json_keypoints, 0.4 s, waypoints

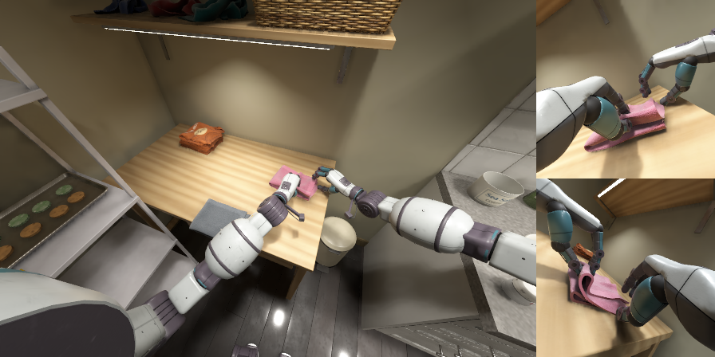R 752 -105 857, 46 52 -72, 50 52 69, 34, tips 23 31 153, 30 86 154, 6 85 154. L 687 3 863, 54 -17 -82, -83 7 -56, 0, tips 23 -51 151, 31 -71 155, 6 -69 153. Base. Head 12 48. Camera 149 16 1507, 66 14 -74, 21 -98 0
{"right": {"points": [696.8, -166.8, 944.0, 738.3, -118.6, 838.8, 765.1, -90.5, 876.0], "thumb": [22.5, 31.4, 152.9], "index": [30.2, 85.8, 154.2], "middle": [6.0, 85.3, 154.5]}, "left": {"points": [621.3, 23.7, 961.4, 678.2, 3.5, 857.3, 694.8, 2.2, 868.5], "thumb": [23.1, -50.6, 151.2], "index": [31.0, -71.3, 154.7], "middle": [5.8, -68.8, 153.3]}, "base": [0.0, 0.0, 0.000], "head": [0.209, 0.837]}

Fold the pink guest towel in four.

{"right": {"points": [707.3, -167.2, 942.0, 747.3, -121.2, 834.2, 777.2, -88.5, 876.8], "thumb": [18.6, 23.2, 154.3], "index": [30.2, 85.9, 154.2], "middle": [6.0, 84.9, 154.4]}, "left": {"points": [622.6, 20.1, 960.4, 680.2, 1.7, 856.3, 696.7, 0.9, 867.5], "thumb": [24.1, -71.7, 142.1], "index": [29.4, -52.2, 146.8], "middle": [6.3, -62.8, 150.9]}, "base": [-0.1, 0.0, 0.000]}
